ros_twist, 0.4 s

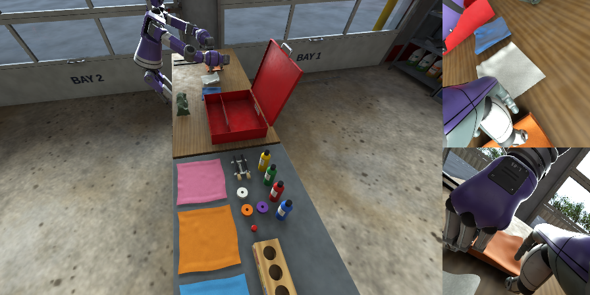R 547 -199 897, 0 34 -94, 1 94 34, 21, tips 15 22 124, 15 72 125, 7 43 74, -10 41 66. L 446 -195 896, 0 35 -94, 0 94 35, 20, tips 15 -22 124, 15 -71 126, 6 -44 74, -10 -40 66. Base. Camera 262 -1851 1734, 10 64 -76, 98 -18 -2

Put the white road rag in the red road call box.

right_twist: {linear: {x: 0.000, y: -0.024, z: 0.043}, angular: {x: -0.14, y: 0.01, z: 0.00}}
right_gripper: {position: 0.023}
right_thumb: {thumb_x: 0.000, thumb_y: -0.004, thumb_z: 0.000}
right_index: {index_x: 0.000, index_y: 0.003, index_z: 0.000}
right_middle: {middle_x: 0.000, middle_y: 0.000, middle_z: 0.000}
right_ring: {ring_x: 0.000, ring_y: 0.000, ring_z: 0.000}
left_twist: {linear: {x: -0.002, y: -0.010, z: 0.044}, angular: {x: -0.14, y: 0.01, z: 0.00}}
left_gripper: {position: 0.023}
left_thumb: {thumb_x: 0.000, thumb_y: 0.003, thumb_z: 0.000}
left_index: {index_x: 0.000, index_y: -0.002, index_z: 0.000}
left_middle: {middle_x: 0.000, middle_y: 0.000, middle_z: 0.000}
left_ring: {ring_x: 0.000, ring_y: 0.000, ring_z: 0.000}
cmd_vel: {linear: {x: 0.000, y: 0.000}, angular: {z: 0.000}}
